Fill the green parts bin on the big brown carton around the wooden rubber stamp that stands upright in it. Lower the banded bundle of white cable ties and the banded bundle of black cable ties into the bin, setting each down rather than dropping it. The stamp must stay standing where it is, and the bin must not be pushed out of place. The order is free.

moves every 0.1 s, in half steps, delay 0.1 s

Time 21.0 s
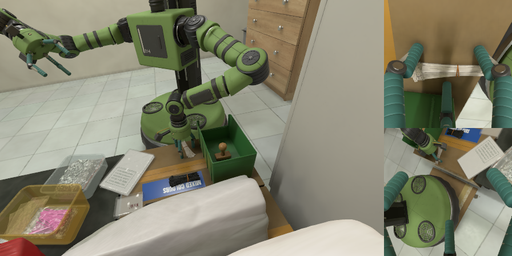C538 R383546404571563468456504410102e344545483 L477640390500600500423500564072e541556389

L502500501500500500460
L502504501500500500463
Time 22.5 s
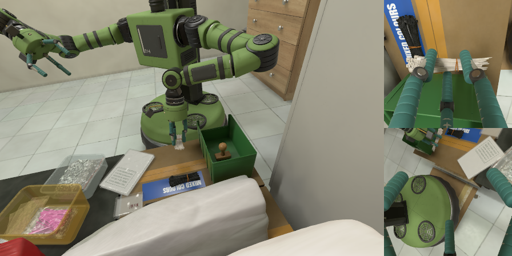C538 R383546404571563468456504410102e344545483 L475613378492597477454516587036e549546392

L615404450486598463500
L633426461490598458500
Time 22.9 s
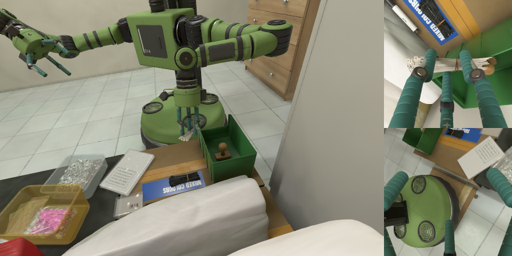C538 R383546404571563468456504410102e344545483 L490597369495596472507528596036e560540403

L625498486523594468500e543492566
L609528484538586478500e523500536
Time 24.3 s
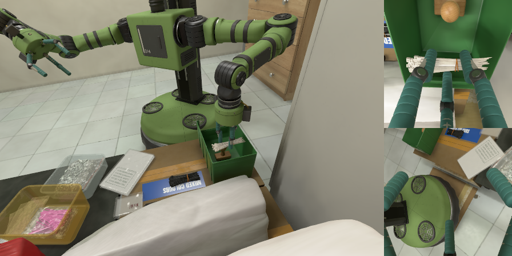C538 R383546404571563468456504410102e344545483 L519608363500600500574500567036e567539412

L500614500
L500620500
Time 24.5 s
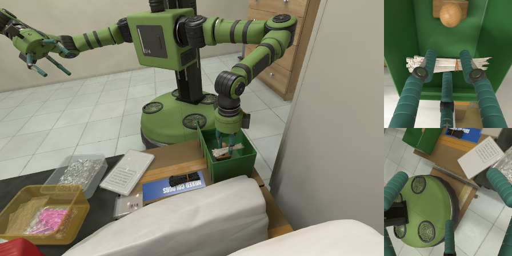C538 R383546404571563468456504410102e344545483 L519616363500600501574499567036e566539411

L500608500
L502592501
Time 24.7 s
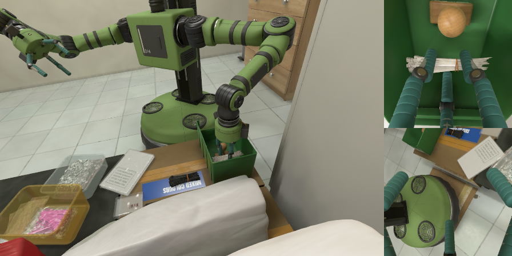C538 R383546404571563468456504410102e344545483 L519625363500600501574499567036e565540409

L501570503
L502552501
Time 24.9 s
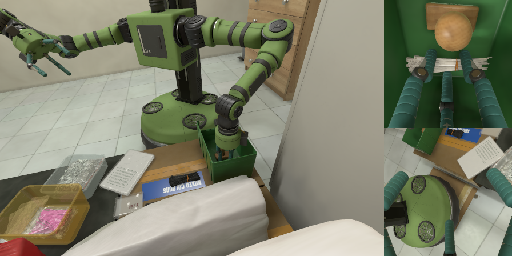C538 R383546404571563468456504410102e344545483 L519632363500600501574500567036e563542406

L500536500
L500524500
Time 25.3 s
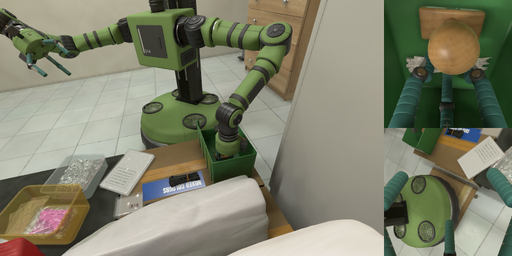C538 R383546404571563468456504410102e344545483 L519638363500600500574500567036e561543404

hold
hold
hold
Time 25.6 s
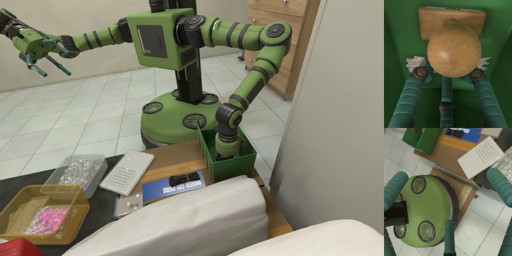C538 R383546404571563468456504410102e344545483 L519638363500600500574500567036e561544404

L500504500500500500510
L500504500500500500509
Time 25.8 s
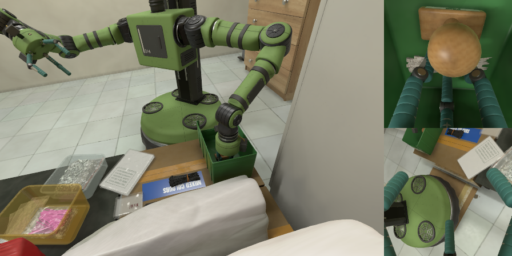C538 R383546404571563468456504410102e344545483 L519638363500600500574500567036e561544404

hold
L500502500
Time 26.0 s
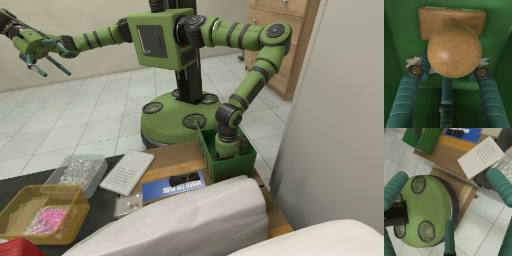C538 R383546404571563468456504410102e344545483 L519638363500600500574500567045e561544404

L500490500
L499468502
L497434501
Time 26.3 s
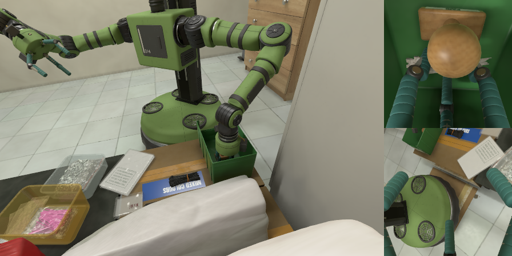C538 R383546404571563468456504410102e344545483 L519638363500600500574500567045e561544404

L496394500
L492366499492500499500
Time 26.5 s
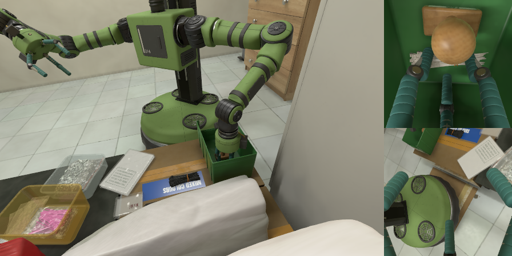C538 R383546404571563468456504410102e344545483 L519633363500600500574500567045e562543405

Re502500501 L486348497480502497500e533480549
L471344491464504495500
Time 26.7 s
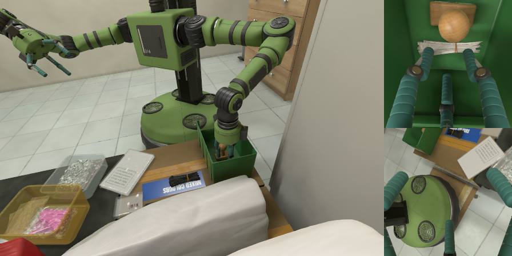C538 R383546404571563468456504410102e344545483 L519623363500600498574501567045e564540408

L450350485448506495500
L420374480448506497500
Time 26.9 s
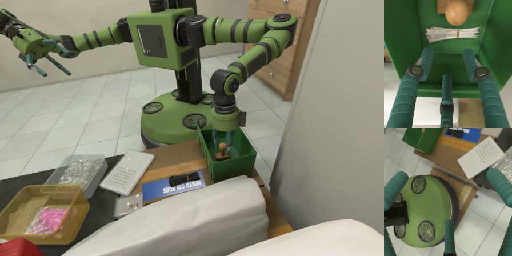C538 R383546404571563468456504410102e344545483 L516610362501599489575506566045e567539412

L387410476460506504500
L362456475477508509513
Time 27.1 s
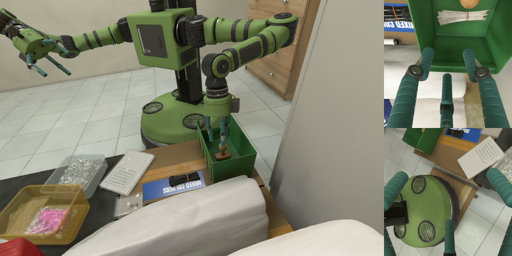C538 R383546404571563468456504410102e344545483 L511600361502597474576515563045e568538414

L349502475491508512500
L355544477498508512528
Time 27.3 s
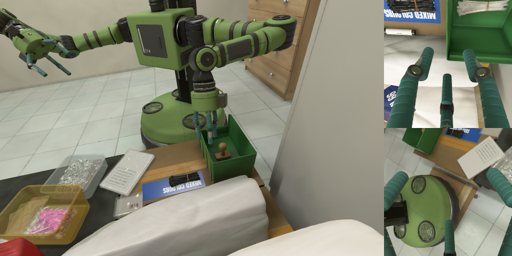C538 R383546404571563468456504410102e344545483 L500597359499595469577521560050e565539409

L370582481500508511500
L398614487511508506515
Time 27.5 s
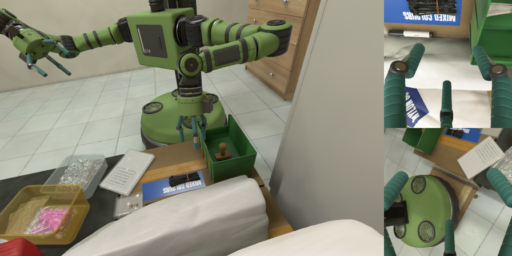C538 R383546404571563468456504410102e344545483 L489600357496595468578523559073e558540400

L434640494531508497500
L465650502547506490505
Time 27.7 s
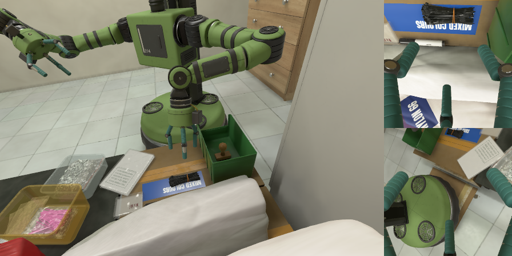C538 R383546404571563468456504410102e344545483 L481609356494595471578523558084e552543394

L490650505554506488500
L500630506545504489500e436540467
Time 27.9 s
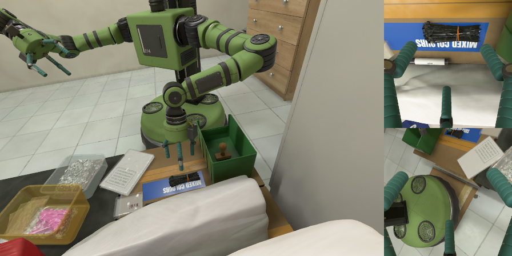C538 R383546404571563468456504410102e344545483 L478621356497599484580513559087e545547389

L505602504
L503568503
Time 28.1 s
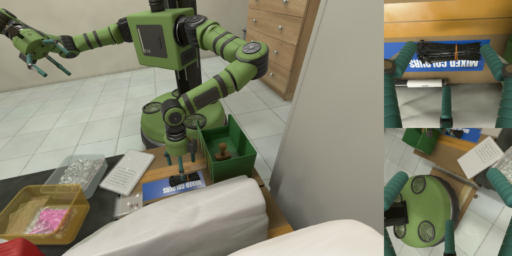C538 R383546404571563468456504410102e344545483 L478631356499600496581503559087e539550386

L502536501
L502516501
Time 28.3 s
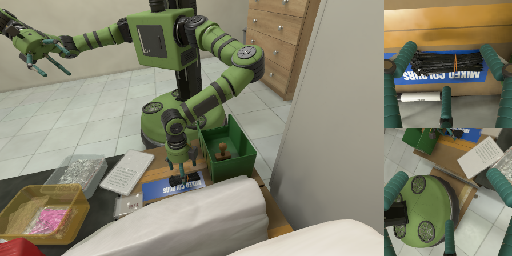C538 R383546404571563468456504410102e344546483 L478636356500600499581500559087e536552385

hold
hold
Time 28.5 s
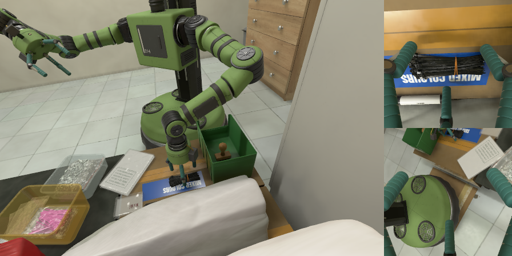C538 R383546404571563468456504410102e344546483 L478637356500600499581500559087e536553385

L500500500
hold
L498504499502500501500
L496514499
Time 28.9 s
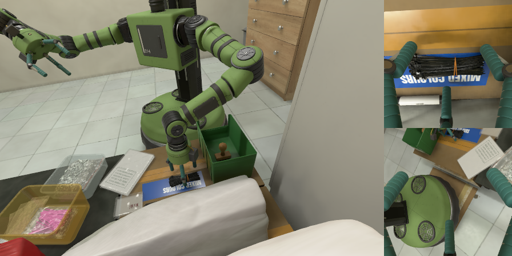C538 R383546404571563468456504410102e344546483 L478638356500600499581500559087e536553385

L496518499
hold
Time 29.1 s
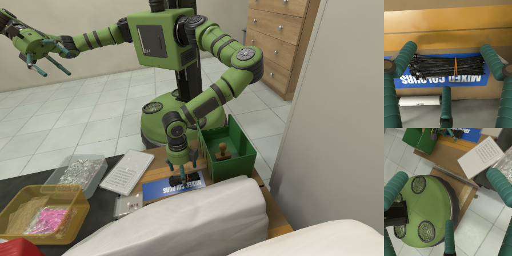C538 R383546404571563468456504410102e344546483 L478638356500600500581500559087e536553385

L498508499
hold
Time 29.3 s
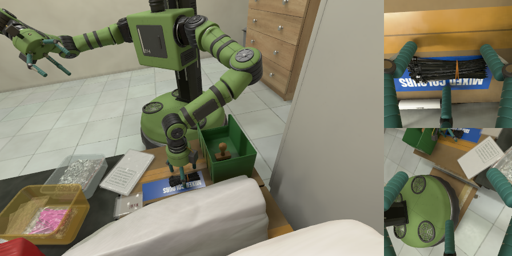C538 R383546404571563468456504410102e344546483 L478640356500600500581500559087e535554385

hold
hold
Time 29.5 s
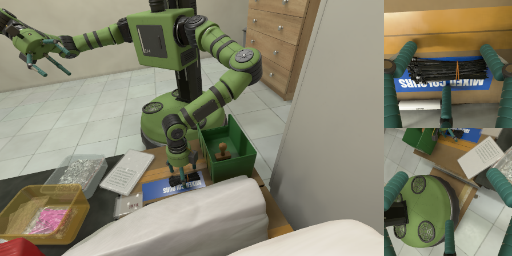C538 R383546404571563468456504410102e344546483 L478640356500600500581500559087e535554385

L500500500500500500460
L500500500500500500460
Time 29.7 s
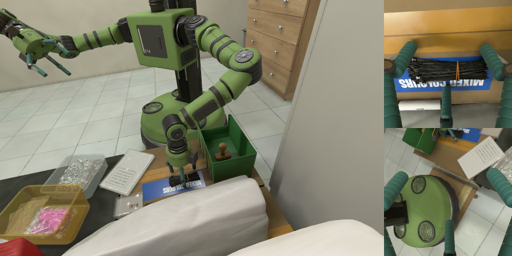C538 R383546404571563468456504410102e344546483 L478640356500600500581500559087e535554385

L500500500500500500460
L500500500500500500460
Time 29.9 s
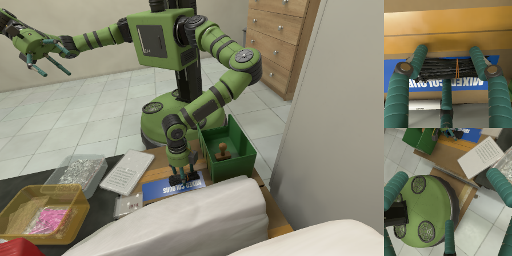C538 R383546404571563468456504410102e344546483 L478640356500600500581500559056e535554385

L500502500500500500490
L500502500502500501490
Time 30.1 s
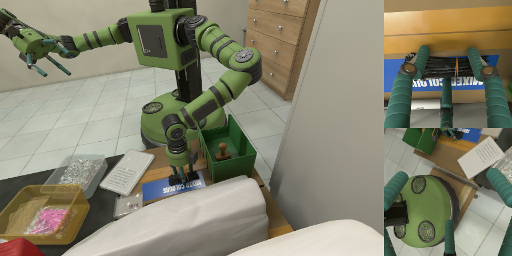C538 R383546404571563468456504410102e344546483 L478640356500600500581500559056e535554385

L500502500502500501490
hold
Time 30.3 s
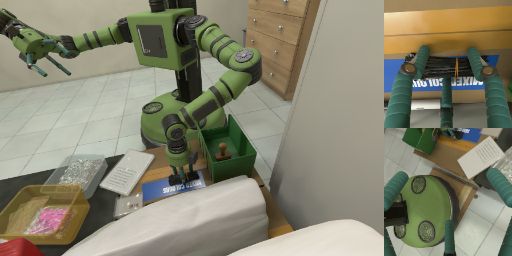C538 R383546404571563468456504410102e344546483 L478640356500600500581500559056e535554385

hold
L500502500500500500500
hold
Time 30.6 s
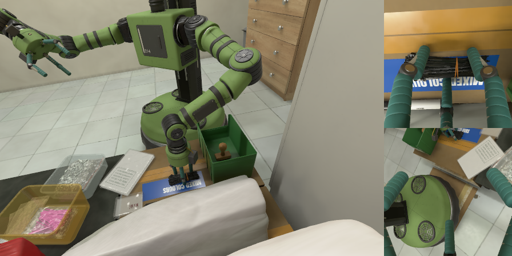C538 R383546404571563468456504410102e344546483 L478640356500600500581500559056e535554385

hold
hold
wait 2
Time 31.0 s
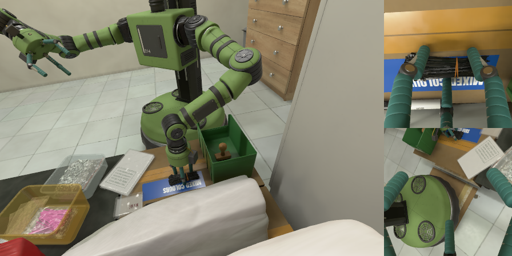C538 R383546404571563468456504410102e344546483 L478640356500600500581500559056e535554385

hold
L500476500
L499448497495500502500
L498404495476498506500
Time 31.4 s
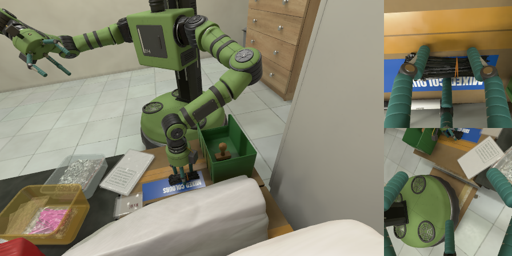C538 R383546404571563468456504410102e344546483 L478639356500600500581500559056e535554385

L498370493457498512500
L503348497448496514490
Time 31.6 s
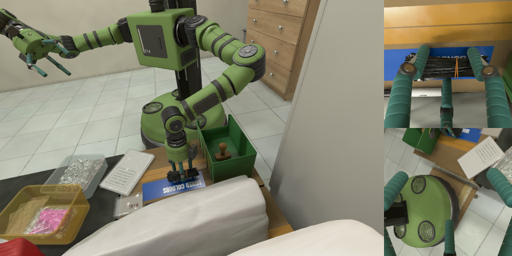C538 R383546404571563468456504410102e344546483 L478631356498600495581504559057e537552385

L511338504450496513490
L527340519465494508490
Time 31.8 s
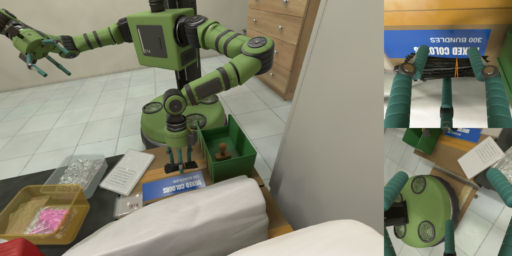C538 R383546404571563468456504410102e344546483 L478619355495598480580516558057e543548388

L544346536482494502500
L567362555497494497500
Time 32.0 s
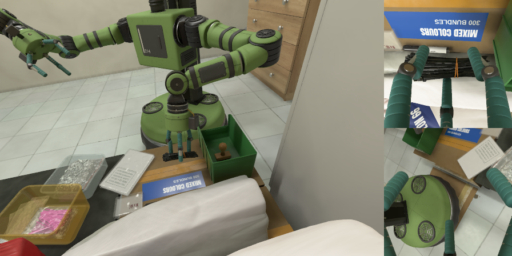C538 R383546404571563468456504410102e344546483 L480607357492595470578524557057e549544392

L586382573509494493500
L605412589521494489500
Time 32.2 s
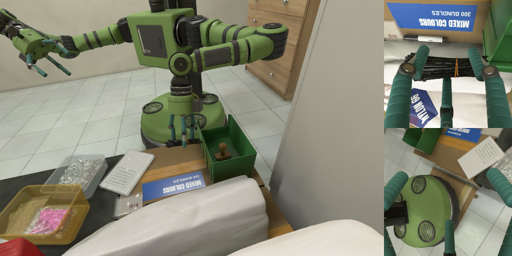C538 R383546404571563468456504410102e344546483 L485596361493595469578524558057e554541396

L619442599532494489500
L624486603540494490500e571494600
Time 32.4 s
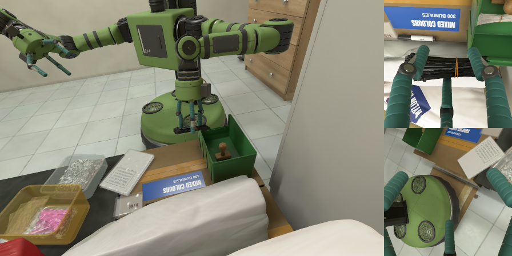C538 R383546404571563468456504410102e344546483 L492589367496596473577520561057e560539402

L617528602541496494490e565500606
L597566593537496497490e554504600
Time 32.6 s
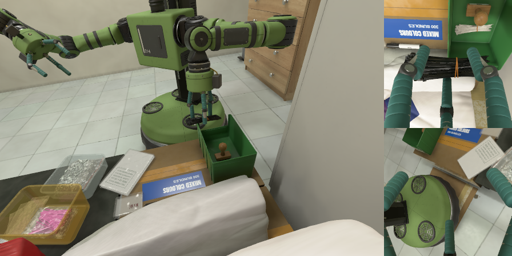C538 R383546404571563468456504410102e344546483 L502587375499599483576512563056e565538410

L573590579530498499490
L547590556521498501500
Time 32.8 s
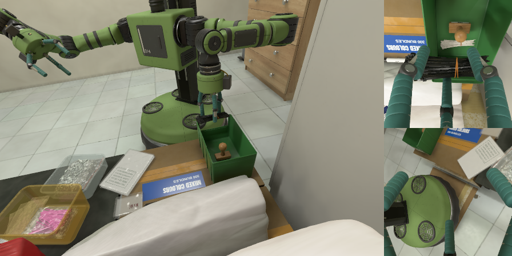C538 R383546404571563468456504410102e344546483 L510593382500600493576505565056e570538418

L530576535
L514548518
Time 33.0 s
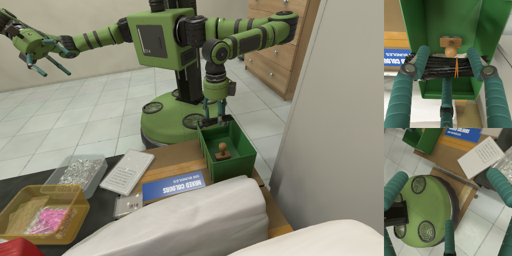C538 R383546404571563468456504410102e344546483 L513600387500600499576501565056e573538423

hold
hold
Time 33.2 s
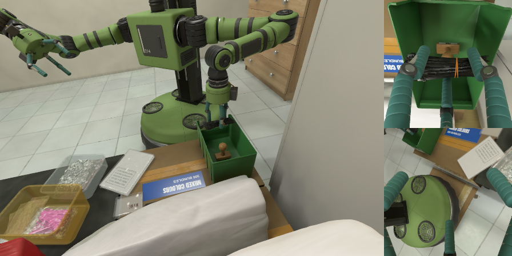C538 R383546404571563468456504410102e344546483 L515604388499600500576501565056e573538425

hold
hold
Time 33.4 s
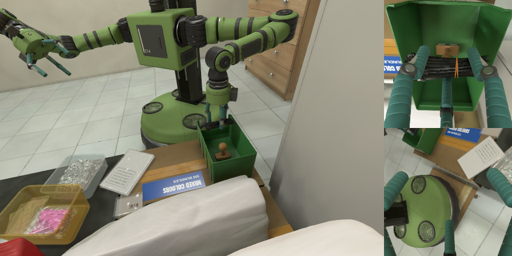C538 R383546404571563468456504410102e344546483 L515604388499600500576501565056e573538425

L501518503501500498500
L499540508
L498574516
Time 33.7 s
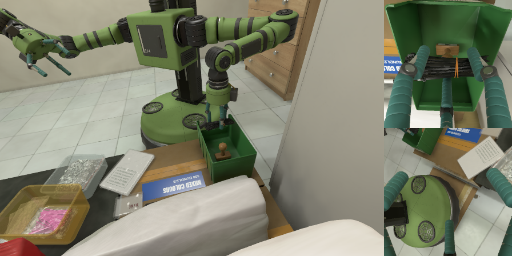C538 R383546404571563468456504410102e344546483 L515605388500600500576500566056e573538425

L497598525
L495612530
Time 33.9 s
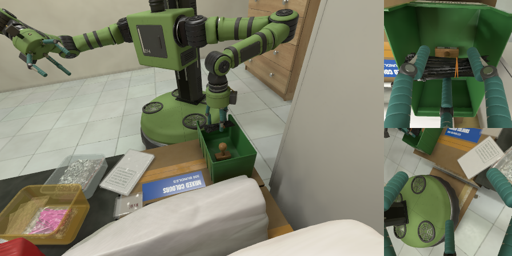C538 R383546404571563468456504410102e344546483 L515609389500600500576500566056e573538424

L495618530
L497608525
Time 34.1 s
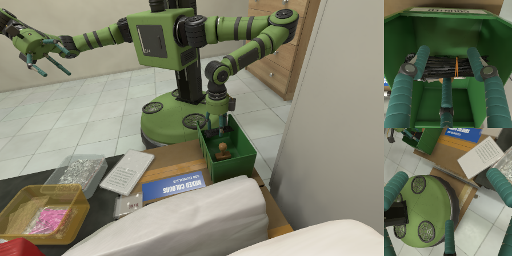C538 R383546404571563468456504410102e344546483 L514618391501600500575499566056e572538422

L499594515
L499572508
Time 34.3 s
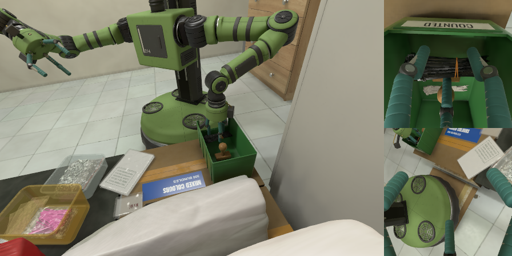C538 R383546404571563468456504410102e344546483 L514627393501600500576499566056e571538419

L500554504
L499538502
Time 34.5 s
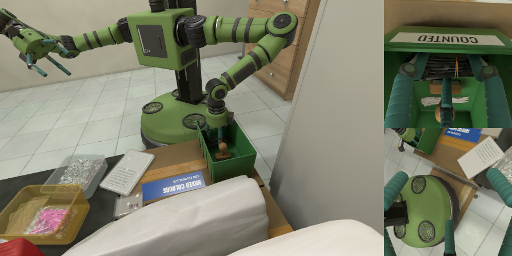C538 R383546404571563468456504410102e344546483 L514633394500600500576500566056e569539415

L500526500
hold
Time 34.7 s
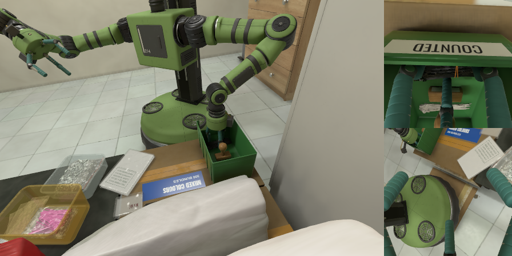C538 R383546404571563468456504410102e344546483 L514637394500600500576500566056e568540414

L500508500
hold
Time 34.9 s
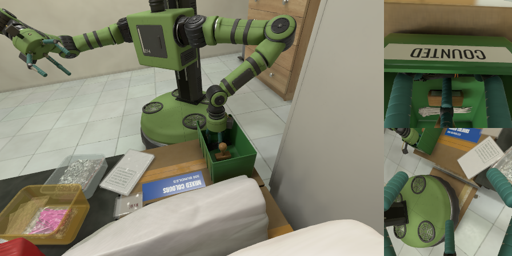C538 R383546404571563468456504410102e344546483 L514639394500600500576500565056e567541413

hold
hold
